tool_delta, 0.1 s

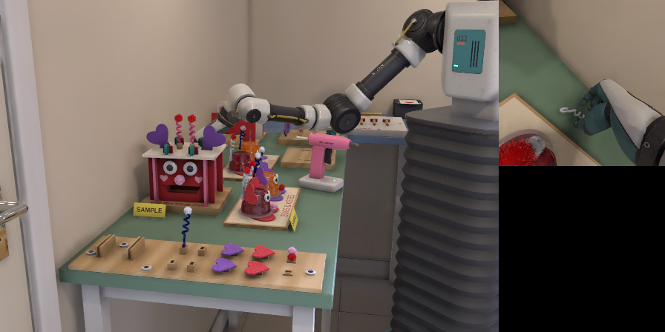R -125 419 1549, 0 100 9, -100 0 6, 15, tips 15 26 124, 15 70 125, 7 43 71, -10 42 63, -21 39 57. Base. Camera 434, 0 27 96, 100 0 0

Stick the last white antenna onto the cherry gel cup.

R500500500500500500498t501501500i500496500m500500502r500500501l500500502 B500500500
